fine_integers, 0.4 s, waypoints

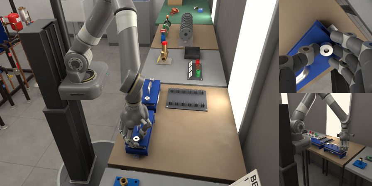R 370 -304 944, 0 -1 -100, -81 -59 1, 23, tips 0 -23 175, 30 17 177, 0 24 179, -30 19 177. Base. Camera 483 -961 1647, -11 81 -58, 99 9 -5
37036,-30446,94405,27921,-14247,16,2292,0,-2267,17519,3034,1743,17676,0,2356,17850,-3034,1851,17661,0,0,0

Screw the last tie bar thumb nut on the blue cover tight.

37070,-30634,94320,18349,-25451,60,769,0,-1513,17318,3034,1637,17675,0,1464,17643,-3034,1745,17659,11,0,1
